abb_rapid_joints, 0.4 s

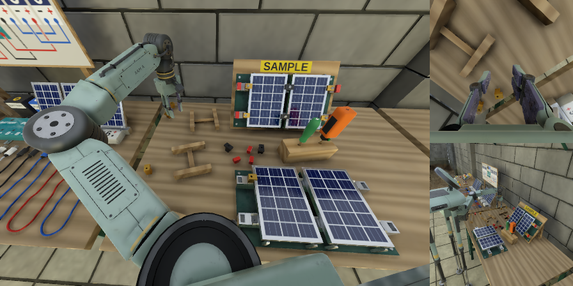R joints -47 105 83 79 -105 -100 -71, 795 54 954, -2 -1 -100, -59 81 0, 43. Torso joints 613. Base. Head -11 49. Camera 233 -15 1340, 65 -13 -75, -20 -98 0
MoveAbsJ [-46.8,105.3,82.8,79.2,-104.8,-100.1,-70.7], vmax, fine, tool0;
g_MoveTo 43.0;
Set_torso [612.8];
Set_base [0.0,0.0,0.0];
Set_head [-11.4,48.6];

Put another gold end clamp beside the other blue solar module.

MoveAbsJ [-36.4,103.6,87.6,53.1,-99.5,-99.9,-63.2], vmax, fine, tool0;
Set_base [-0.1,0.0,0.0];
